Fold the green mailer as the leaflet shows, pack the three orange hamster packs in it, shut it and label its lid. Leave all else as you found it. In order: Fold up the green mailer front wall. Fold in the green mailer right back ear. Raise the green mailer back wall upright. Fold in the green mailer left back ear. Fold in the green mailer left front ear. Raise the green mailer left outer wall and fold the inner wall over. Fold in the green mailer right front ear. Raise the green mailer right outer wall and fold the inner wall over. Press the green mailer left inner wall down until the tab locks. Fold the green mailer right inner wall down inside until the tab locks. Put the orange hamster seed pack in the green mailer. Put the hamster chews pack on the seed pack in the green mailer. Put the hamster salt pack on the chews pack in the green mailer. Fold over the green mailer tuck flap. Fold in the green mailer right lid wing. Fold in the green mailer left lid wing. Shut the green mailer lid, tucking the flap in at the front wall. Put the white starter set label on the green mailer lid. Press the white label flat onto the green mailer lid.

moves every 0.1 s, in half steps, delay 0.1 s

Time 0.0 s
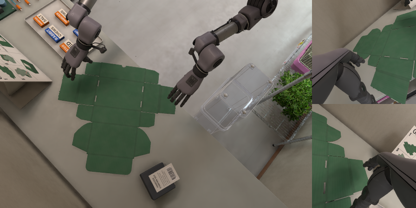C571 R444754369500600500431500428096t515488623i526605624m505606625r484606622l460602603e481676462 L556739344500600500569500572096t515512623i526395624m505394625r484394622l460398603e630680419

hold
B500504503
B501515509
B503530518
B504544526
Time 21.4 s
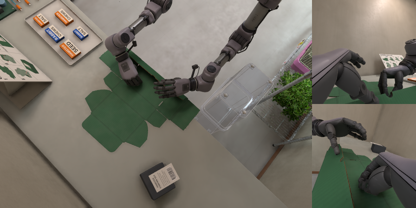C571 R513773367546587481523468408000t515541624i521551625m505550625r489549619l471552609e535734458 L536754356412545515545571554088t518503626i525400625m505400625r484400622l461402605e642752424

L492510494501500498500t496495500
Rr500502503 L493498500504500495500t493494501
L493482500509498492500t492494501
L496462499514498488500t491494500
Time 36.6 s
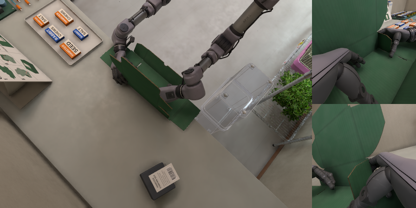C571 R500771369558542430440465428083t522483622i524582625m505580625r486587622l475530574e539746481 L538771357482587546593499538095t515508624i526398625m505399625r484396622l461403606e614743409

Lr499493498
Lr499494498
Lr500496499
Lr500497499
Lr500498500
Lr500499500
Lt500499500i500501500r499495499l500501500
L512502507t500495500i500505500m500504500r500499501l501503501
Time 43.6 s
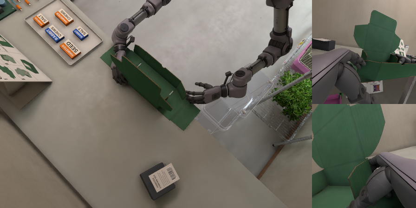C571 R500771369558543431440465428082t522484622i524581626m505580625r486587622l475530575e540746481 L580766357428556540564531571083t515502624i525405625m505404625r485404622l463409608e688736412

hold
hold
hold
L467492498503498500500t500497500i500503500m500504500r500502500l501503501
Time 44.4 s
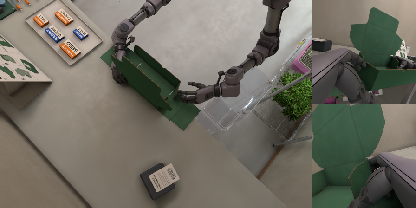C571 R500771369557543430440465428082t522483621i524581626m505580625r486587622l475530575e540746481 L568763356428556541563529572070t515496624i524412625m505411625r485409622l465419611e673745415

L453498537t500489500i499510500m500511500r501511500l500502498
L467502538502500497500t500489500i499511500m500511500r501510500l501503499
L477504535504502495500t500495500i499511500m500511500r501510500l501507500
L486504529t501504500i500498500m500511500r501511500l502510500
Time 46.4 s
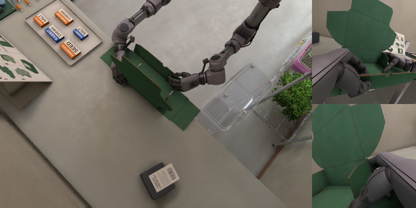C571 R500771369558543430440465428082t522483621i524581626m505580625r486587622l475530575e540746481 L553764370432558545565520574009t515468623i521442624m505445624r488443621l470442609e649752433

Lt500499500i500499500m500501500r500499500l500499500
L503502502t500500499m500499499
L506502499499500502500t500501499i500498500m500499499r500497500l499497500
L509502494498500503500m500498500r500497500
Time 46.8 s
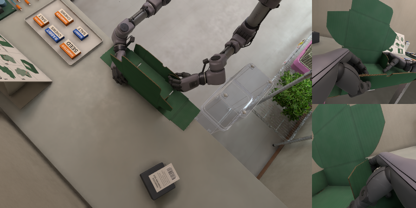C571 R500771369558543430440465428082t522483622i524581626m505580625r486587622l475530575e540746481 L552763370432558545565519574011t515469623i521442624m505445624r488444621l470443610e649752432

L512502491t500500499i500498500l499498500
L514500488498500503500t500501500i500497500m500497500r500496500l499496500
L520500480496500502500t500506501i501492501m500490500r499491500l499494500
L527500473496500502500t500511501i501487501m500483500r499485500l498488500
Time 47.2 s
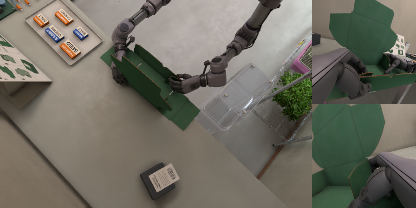C571 R500771369558543430440465428082t522483621i524581626m505580625r486587622l475530575e540746481 L554763367430557544564522573018t515473623i522439624m505442624r488441621l469440610e652752429

L538500466498500503500t500515500i502483501m500483501l497484500
L550500460498500503500t500517500i501484501m500485501r499488500l497485500
L561502458495500504500t500513500i501488501m500488501r499487500l498489500
L573504462493500502500t500509500i501491500m500489500r499486500l498491500
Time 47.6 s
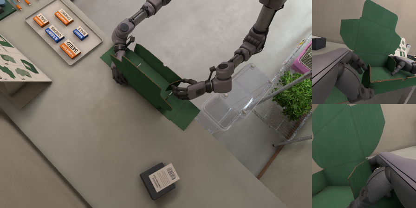C571 R500771369558543430440465428082t522483621i524581626m505580625r486587622l475530575e540746481 L561763359429557542564526572053t515489624i523420625m505423625r487425621l466423610e663749419

L582502474492502484500t500507500i501491500m500489500r499487500l498492499
L586496484489504467500t500508501i501490500m500489500r499489500l498492498
L586496494485504464500t500510500i501489500m500489500r499490500l498492497
L588504503478504469500t500510499m500489500r499491500l498491497
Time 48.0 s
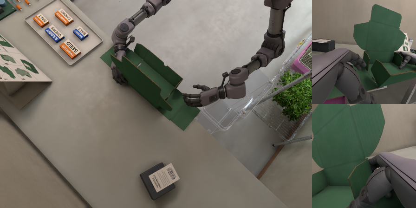C571 R500771369558543431440465428082t522483621i524581626m505580625r486587622l475530575e539746481 L578762351437567539568524570079t515501624i525407626m505408626r485408622l463411609e682739408

L586522514470508483500t500510497i501490498m500490499r499493500l498492497
L578540523465510497500t500510496i501490497m500490498r499489498l498492496
L560560527462506501500t500511494i501489495m500489496r499488496l498490494
L540576530459500505500t500512495i501489494m500489495r499489495l497488492
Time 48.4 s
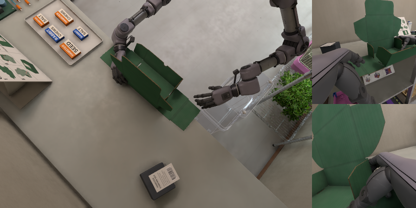C571 R500771369558543431440465428082t522483621i524581626m505580625r486587622l475530575e539746481 L595767352448582525574528561096t515514622i526394624m505394625r484396621l461401605e701723406

L521588528461494509500t500512494i501489492m500489493r499491495
L512590524467492508500t500511492i501489492m500489492r499492494l498490492
L508580513472498507500t500510491i501489491m500490492r499488491l498490490
L506568505477502508500t500511490i501489491m500490491r499487490
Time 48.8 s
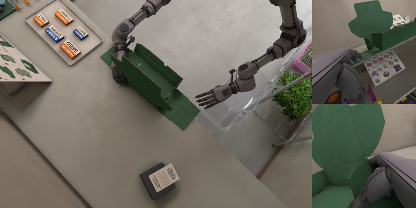C571 R500771369558543431440465428082t522483622i524581626m505580625r486587622l475530575e540746481 L600784356444583500570548552096t515526617i528381615m505380617r483383615l458388596e700730421

L506560495480504507500t500509492i501491492m500491492r499491493l498492490
L497556480481510506500r499493494
L486550462480514503500
L476534452486512502500m500499499r500498498l499495494
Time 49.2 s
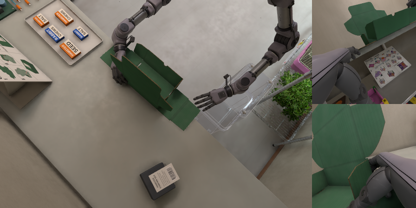C571 R500771369557543430440465428082t522484622i524581626m505580625r486587622l475530575e539746481 L600798353439578488569560541096t515537607i529369605m505368607r481369604l456380588e694734418

L472518457494508498500l499497496
L483508475l499497496
hold
hold
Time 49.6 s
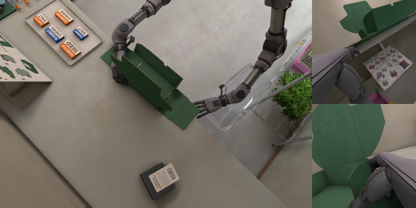C571 R500771369558543431440465428082t522483621i524581626m505580625r486587622l475530575e540746481 L593802343438577487571563532096t515537607i529368605m505367606r481367602l455376584e682740412

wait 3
L505502506500500500500
hold
hold
R514536515494498498500i500495500l500500499 L509476494497510498500t500497502i500503503m500503503r500503503l501503504
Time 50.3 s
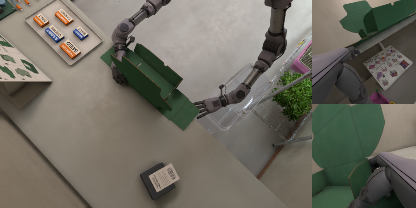C571 R500771369558543430440465428082t522483621i524581626m505580625r486587622l475530575e540746481 L593802343438577487571563532096t515537607i529368605m505367606r481368602l455375582e682740412

R515536516 L514448485495518494500t500493505i499506506m500506506r501507506l501506507
R514536515493500500500i499494500 L515428484495516494500t500492508i499509508m500509508r501510508l502508509
R515536516492500501500 L512420491497512498500t500489508i499511508m500510508r501511509l502509509
Ri499494499l500500501 L505418496501506498500t500488507i499511508m500511508r501511508l502508508
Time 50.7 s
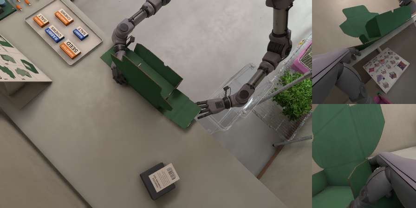C571 R500771369557542430440463429082t523483621i523580626m505580625r486587622l475530574e539747481 L595792340439579490575561523096t515531612i528374610m505374612r482374608l456381589e687735407

Ri499494499 L494418498508502499500t500489505i499511508m500511507r501511508l502509508
L483424512519496504500i499510507m500510506r501510507l502509507
L474430525527488510500i499511506m500510505r501510505l502510507
L467436538535484516500t500498500i499510504m500510503r501511503l502509506
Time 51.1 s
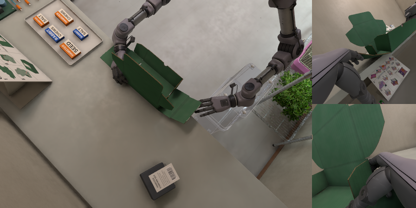C571 R500771369557542429440462429081t524484621i523579625m505580625r486587622l475530574e539747482 L593775339439579496576560526096t515518620i527388621m505388622r483388619l459392599e695727402

L463440543541484518500t500497502i499509503m500511502r501511501l502508505
L458446546543484519500t500495503i499508501m500507501r501506500l502508504
L451450549543480522500t500492503i499505500m500506500r500505500l501503501
L445460551533470529500t500490502m500504500r500504500l500502501
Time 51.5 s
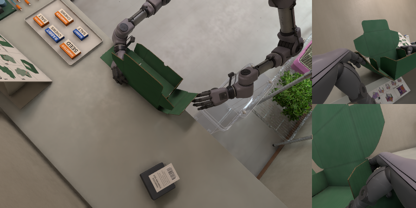C571 R500771369557542429440462429081t524484622i523579625m505580625r486587622l475530574e539747482 L584760347429570509564558551096t515514622i525403626m505401625r485401621l462404606e695730408

L440470550517462538500t499494501i500499500m500501500
L443486547506462539500t499493502i500503500m500503500r500501500
L447498538499470532500t500487503i499508501m500505500
L449504522488486516500t500482503i499510501m500506500
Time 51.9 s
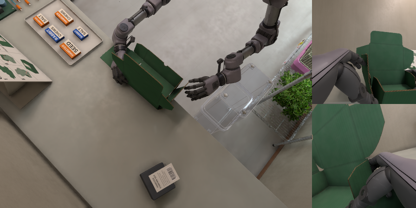C571 R500771369557542429440462429081t524484622i523579625m505580625r486587622l475530574e539747481 L570752356412548499533561572085t515505625i525406626m505404625r485405621l462406607e675746435

L448504506479504502500t501485501m500504500
L455502497480524487500t501497500i500504499m500503500r501509500l502507502
L461504496486538475500t500508499i500499499m500501500r501510500l502508502
L470508503490540463500t500507499i500499499r501508500l501507501
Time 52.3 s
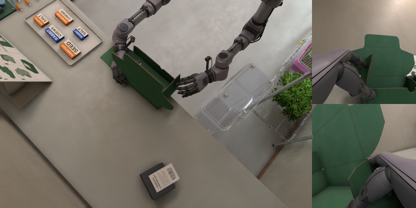C571 R500771369557542429440462429081t524484622i523579625m505580625r486587622l475530574e539747481 L558752358411544495531570564063t515491627i524416626m505410625r485407622l462408608e662750438

L474512508492532454500
L483514510491514448500m500501500r500502500l500502500
L490512507489502447500t499500499r500502500
L498518506495496464500t499501499
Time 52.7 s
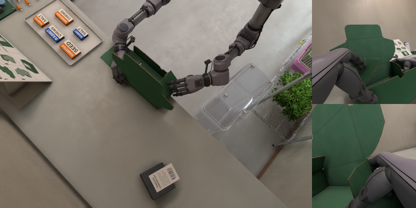C571 R500771369557542429440462429081t524484622i523579625m505580625r486587622l475530574e539747482 L553754358429570509564559549072t516499626i524414625m505411625r486415622l464415609e651752429

L505524504t499502499r500502500l500501500
L509530504m500501500r500502500l500502500
L508532506
L508536509t499500500
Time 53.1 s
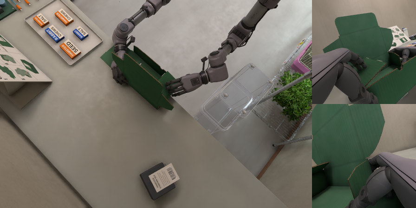C571 R500771369557542429440462429081t524484622i523579625m505580625r486587622l475530574e539747482 L552757358439579505571552548074t516501625i524414625m505410625r486415621l464417609e643752432

L508540509t499500500
L507538508i500499500
L506536509t500501500
Lr500502502
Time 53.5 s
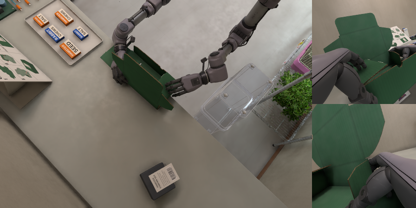C571 R500771369557542429440462429081t524484622i523579625m505580625r486587622l475530574e539746482 L553758358438578502570554547075t515502625i524414625m505409625r485411620l465418609e644752433

hold
L504532508
Lt500498500i501492500m500497500r500499501l498493500
Lt500499499i501491500m500495500r500498501l498488498
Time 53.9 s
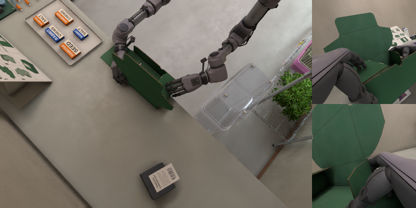C571 R500771369557542429440462429081t524484622i523579625m505580625r486587622l475530574e539747482 L553759358438578501570555547076t515502625i524414625m505409625r485407620l465418609e644752434

Lm500495501r500499502
Lt499501500m500498501r500501502
L506522509t499503500i500497500m500498501r500502502l499497499
L507526510t500505500i500495500m500496500r500500502l499495498
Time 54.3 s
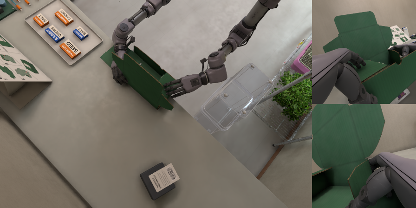C571 R500771369557542429440462429081t524484622i523579625m505580625r486587622l475530574e539747482 L553760358438579502570554547083t515502624i525405625m505402625r484399621l462407608e644752433

L509528512t500504500m500496500
L509526512508502493500r500504502
L507524510m500501501r501507502
Lm500503501r501509503
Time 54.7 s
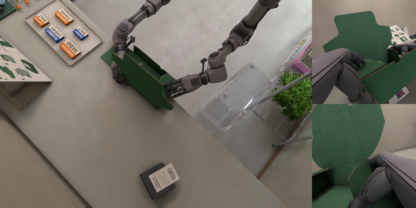C571 R500771369557542429440462429081t524484622i523579625m505580625r486587622l475530574e539747482 L553761359438579502570554547094t515507624i525400625m505395625r484393621l461402605e645752434

Lm500504501r501510503
Lm500505501r501512503
Lm500506501
L506524509m500507501r501514503
L506528509m500507501r501515503
L506530509m500508501r502516503
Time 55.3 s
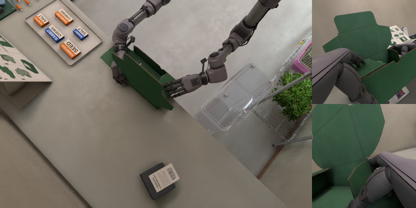C571 R500771369557542429440462429081t524484622i523579625m505580625r486587622l475530574e539747482 L553761359438579502570554547094t515507624i525400625m505396625r484393621l461402605e645752434

Lr502517503
L507532510m500508500r502518503
Lr502519503
Rt491497499i500495500 Lr502520503
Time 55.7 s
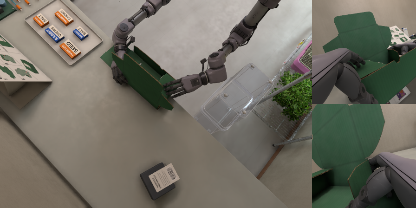C571 R500771369557542429440462429081t524484621i523579625m505580625r486587622l475530573e539747482 L553761358438578501570555546093t515507624i525400625m505398625r484394621l461402605e646752434

R512528514t496499500i500498500l500500501 Lm500507500r502521503
R508520509498498499500t500500499i500501500l500501500 Lr502522503
R505512506498500499500t500499499m500501500r500501500 L507534510m500507501r502523503
R503504502t500498499m500502500r500502500l500501501 Lr502524502
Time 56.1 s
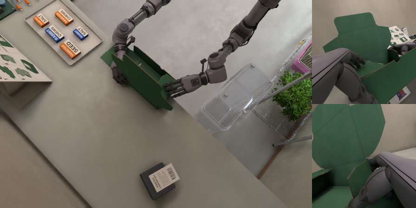C571 R500771369557543430440463429082t524484622i523580625m505580625r486587622l475530573e540747481 L553761358437578501570555546092t515507624i525400625m505399625r484394621l461402605e646752434

R504496508t499498499i500501500 L507532510r502525502
R502488514t497497498i500503500m500504500r500504500l500503510 Lr502527503
R490484530t494495497i501511500m500511500r499511500l496523529 L507532510r503527503
R474486548502500501500t493492496i502519499m500517500r499514500l494531531 Lr503528503
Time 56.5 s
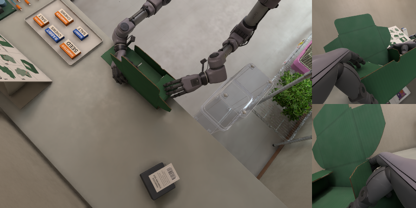C571 R500769370557542429440462430086t524481620i524582625m505583625r485590622l475531577e540747482 L553761358437578501570555545092t515507624i525400625m505401625r484394620l461402605e646752434

R470488565520504500500i502520499m500518500r499510500l492540522 Lr503529503
R471484576542512497500t497498499m500513500r499506500l493533509 Lm500505500r503530502
R463480580544512488500t498500499l495523502 Lm500504500r503531502
R450478585535506479500t498501500r500502500l497514498 Lr503532502
